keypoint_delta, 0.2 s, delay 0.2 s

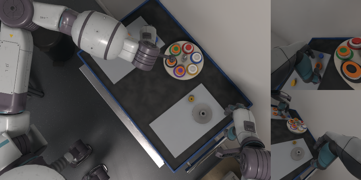R 347 887 26, 0 100 1, 27 -1 96, 46, tips 21 25 153, 34 92 155, 9 91 155. L 56 1002 369, 1 100 0, 0 0 -100, 27, tips 24 -25 133, 25 -91 135, 9 -54 92. Base. Camera 1042, 0 99 17, 100 0 0

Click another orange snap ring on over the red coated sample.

R500500499498499496501499505t500500500i500500500m500500500 L500509500499499495499499504t500500500i500500500m500500500 B500500500
